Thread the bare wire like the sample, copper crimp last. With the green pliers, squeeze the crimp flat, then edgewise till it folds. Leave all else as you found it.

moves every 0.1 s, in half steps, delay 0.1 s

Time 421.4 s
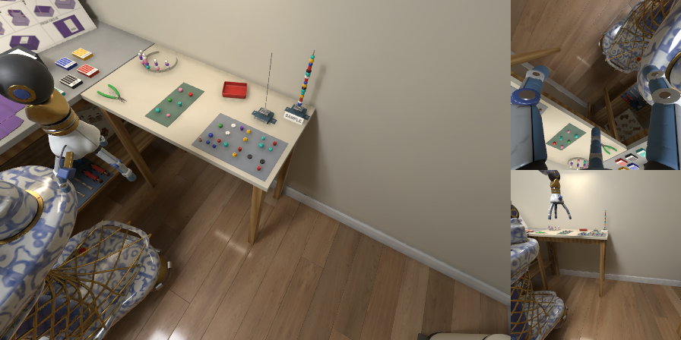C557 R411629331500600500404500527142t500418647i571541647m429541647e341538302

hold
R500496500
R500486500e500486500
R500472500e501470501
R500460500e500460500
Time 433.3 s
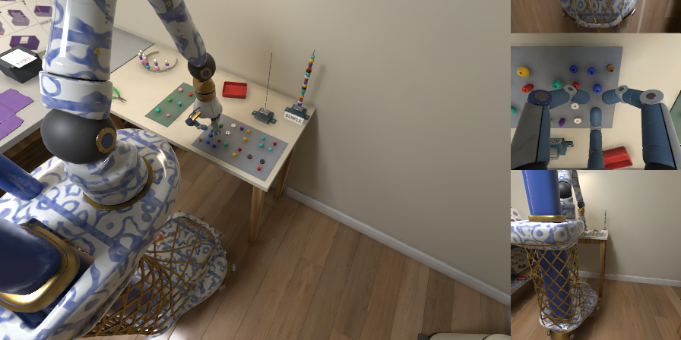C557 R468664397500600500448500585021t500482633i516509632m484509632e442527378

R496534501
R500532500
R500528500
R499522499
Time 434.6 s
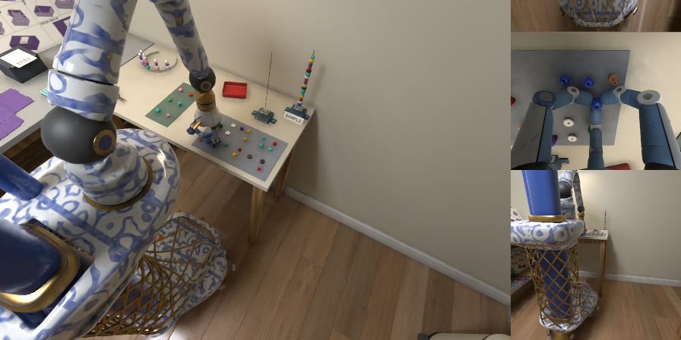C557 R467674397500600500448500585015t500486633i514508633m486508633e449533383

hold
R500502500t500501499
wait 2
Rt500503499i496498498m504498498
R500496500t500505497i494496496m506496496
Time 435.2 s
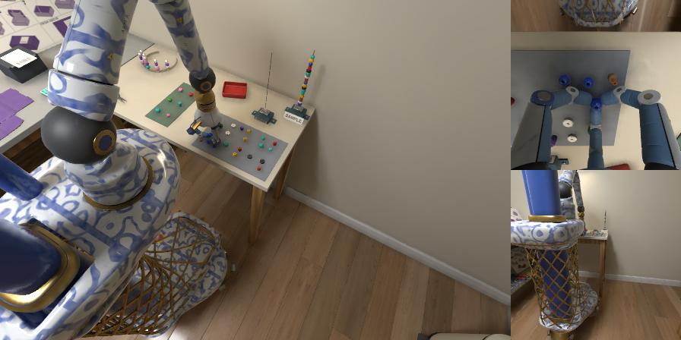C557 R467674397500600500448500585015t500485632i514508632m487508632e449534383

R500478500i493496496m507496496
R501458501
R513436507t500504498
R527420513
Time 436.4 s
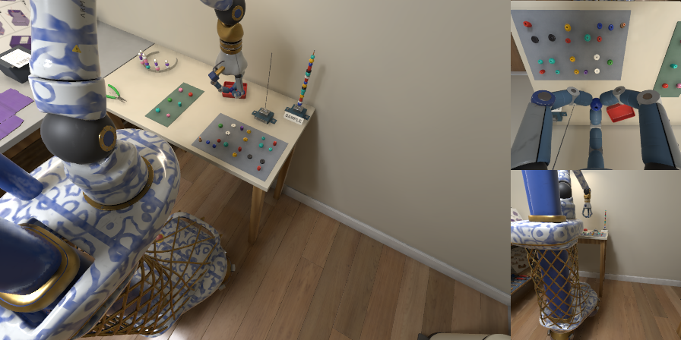C557 R490627410500600500448500585013t500486631i513507631m487507631e438518368

R558414530
R558416530e515510510
R558418530
R561420533
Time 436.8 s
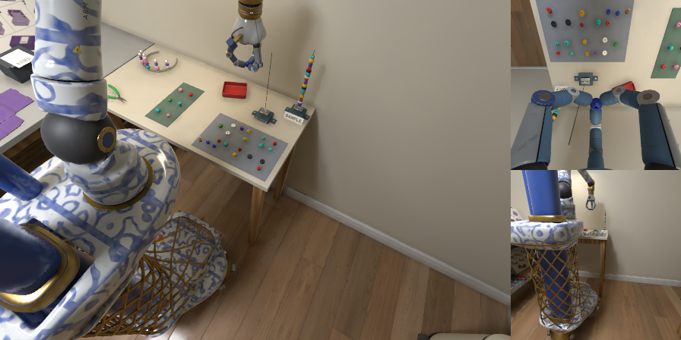C557 R502608417500600500448500585013t500486631i513507631m487507631e441520370

R563428533
R559440532
R549462527
R537484520
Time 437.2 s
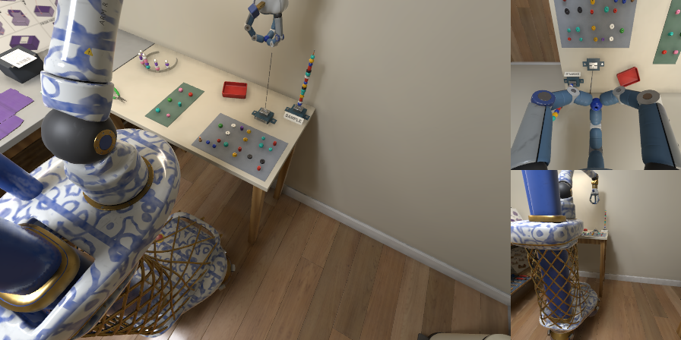C557 R513596423500600500448500585013t500486631i513507631m487507631e448525373

R523496512
hold
R500500500
hold
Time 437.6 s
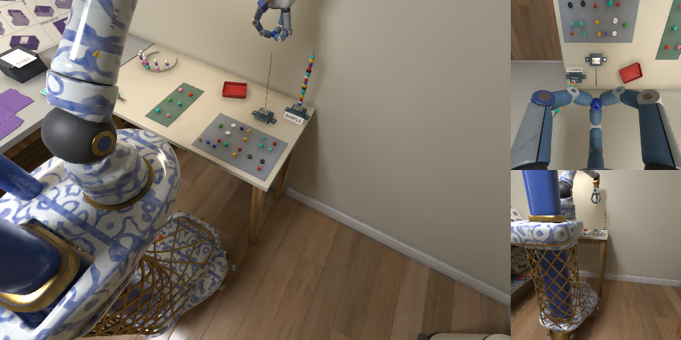C557 R517595425500600500448500585013t500486631i513507631m487507631e453529376

hold
hold
R500502500500490500500
R500504500500478500500
R500506500500464500500
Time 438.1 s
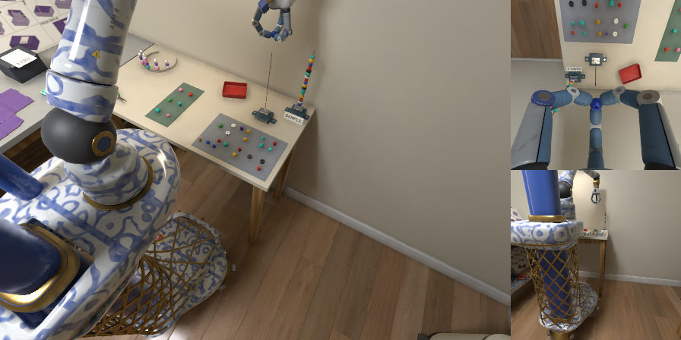C557 R517595425500600500443500582013t500486631i513507631m487507631e453529376

R500506500500454500500
R500508500500450500500
R501510501500448500500
R501510501500446500500e500500500
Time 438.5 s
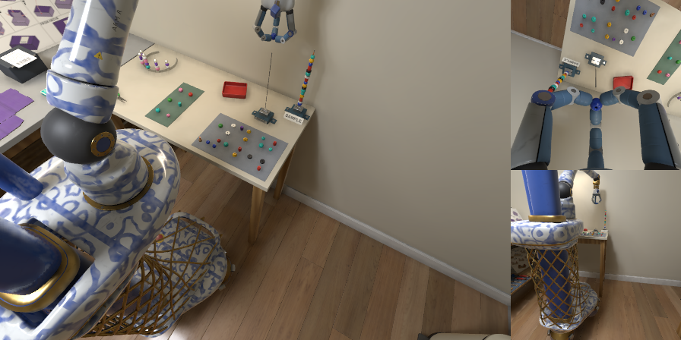C557 R517597425499600500419500558013t500486631i513507631m487507631e454528374

R500508500500446500500
R499508501500450500500
R500508500501454499500
R501506499501464499500
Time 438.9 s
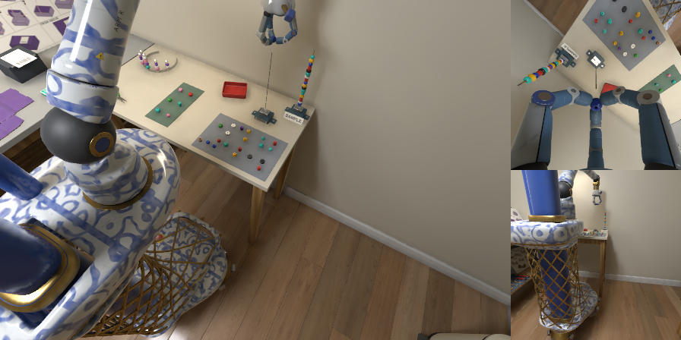C557 R517599425500600500402500518013t500486631i513507631m487507631e455528373

R500502500500478500500
R500500500499488499500
hold
R500498500500500500500
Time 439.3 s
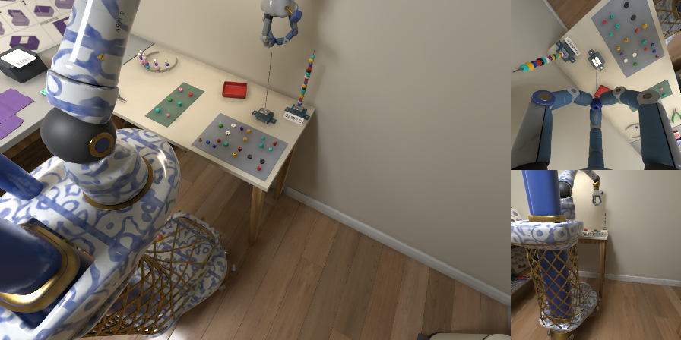C557 R517600425501600500400501507013t500486631i513507631m487507631e456528373

R500498500
hold
hold
R499512499
R499524499
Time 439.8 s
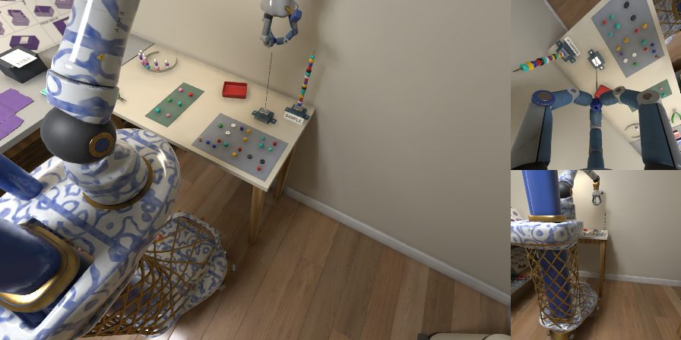C557 R517600425500600500400500507013t500486631i513507631m487507631e456528373

R500530500
R500530500
R500528500
R499524499
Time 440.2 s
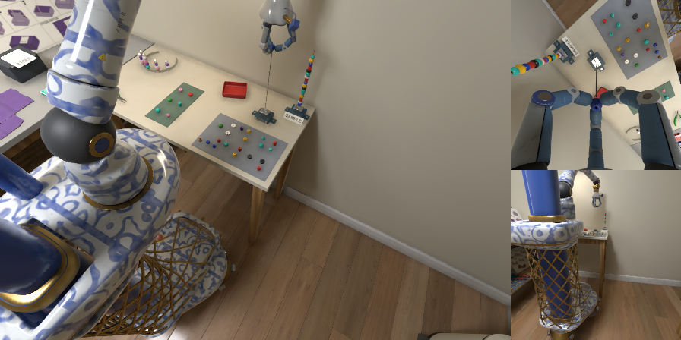C557 R517606425500600500400500507013t500486631i513507631m487507631e456528374

R500514500
hold
hold
hold
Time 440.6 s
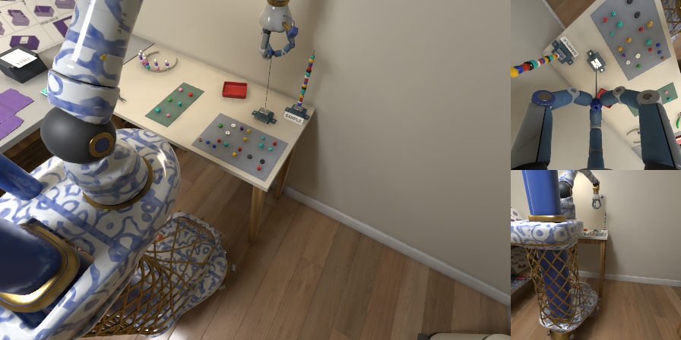C557 R517609425500600500400500507013t500486632i513507631m487507631e456529374

Rt500502499i497498498m503498498
R500498500t500500499i499500500m501500500
Rt500499500i501500500m499500500
Rt500498500i501501500m499501500
Ri501501500m499501500
